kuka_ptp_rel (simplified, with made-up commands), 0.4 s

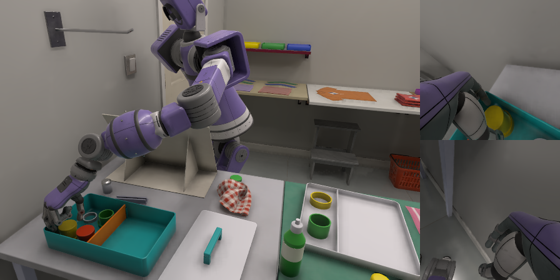R joints -24 13 -10 119 -7 -64 41, 141 -178 684, -37 15 -91, 84 -36 -40, 30, tips 15 24 124, 21 69 126, 4 69 125, -12 70 122. L joints 90 55 -94 81 47 -45 62, 589 346 879, 0 0 -100, -97 -25 0, 32, tips 15 -14 124, 15 -79 125, 6 -43 73, -10 -40 65. Torso joints 483. Base. Camera 536 1051 1388, -44 -81 -40, -88 47 2

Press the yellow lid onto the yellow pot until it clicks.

L: PTP_REL {A1 0.34, A2 0.33, A3 0.26, A4 0.56, A5 0.30, A6 -0.56, A7 -0.31}
L: GRIP(11.5)
L: SET_thumb({thumb_x 0.2, thumb_y -14.7, thumb_z 0.1})
L: SET_index({index_x 0.2, index_y 14.0, index_z 0.1})
L: SET_middle({middle_x 0.0, middle_y -0.1, middle_z 1.2})
